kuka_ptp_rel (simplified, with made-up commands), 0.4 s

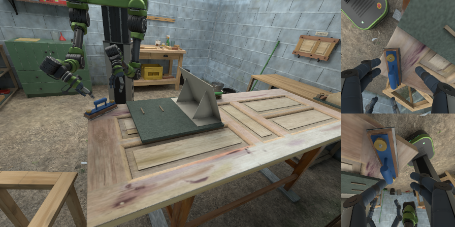R joints -11 39 68 51 -95 154, 599 18 931, -50 29 -82, -50 -87 0, 51, tips 0 -35 145, 12 34 147, -12 33 146. L joints -16 6 129 -34 -105 -128, 491 158 947, 13 -11 -99, 64 77 0, 73, tips 0 46 146, 12 -45 146, -12 -45 147. Torso joints 584. Base. Camera 1484 500 1373, -86 4 -51, -2 99 10

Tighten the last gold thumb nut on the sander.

R: PTP_REL {A1 -3.65, A2 -1.74, A3 1.55, A4 -0.91, A5 2.80, A6 2.11}
R: GRIP(51.6)
L: GRIP(74.1)
